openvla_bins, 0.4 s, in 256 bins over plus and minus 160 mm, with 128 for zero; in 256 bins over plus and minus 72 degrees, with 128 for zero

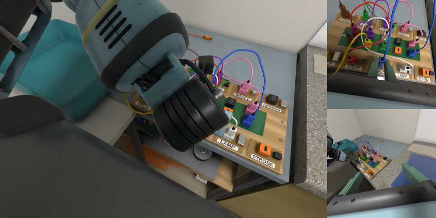R 447 81 143, -34 -47 82, 93 -31 21, 110. L 99 5 388, 32 -1 95, 87 41 -28, 17. Base. Head 28 55. Camera 1264, 0 -57 -82

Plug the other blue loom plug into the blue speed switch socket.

128 128 128 128 128 128 255 128 131 130 129 129 127 0 128 128 128 128 128
